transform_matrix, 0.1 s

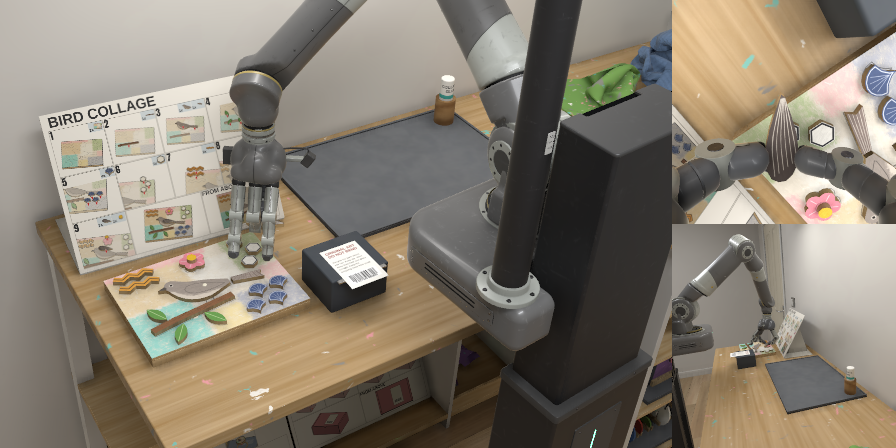R 490 232 85, -7 6 -100, -75 65 10, 18, tips 0 -23 158, 30 100 173, 0 18 160, -30 105 172. Base. Camera -720 960 1136, 64 -48 -60, -58 -81 3
matrix: -0.655 -0.752 -0.073 0.490 -0.756 0.652 0.062 0.232 0.002 0.096 -0.995 0.085; gripper: 0.018; thumb: 0.000 -0.023 0.158; index: 0.030 0.100 0.173; middle: 0.000 0.018 0.160; ring: -0.030 0.105 0.172
base: 0.000 0.000 0.000

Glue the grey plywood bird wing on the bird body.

matrix: -0.551 -0.831 -0.080 0.472 -0.834 0.549 0.051 0.293 0.002 0.095 -0.995 0.085; gripper: 0.003; thumb: 0.000 -0.020 0.157; index: 0.030 0.101 0.173; middle: 0.000 0.014 0.158; ring: -0.030 0.111 0.167
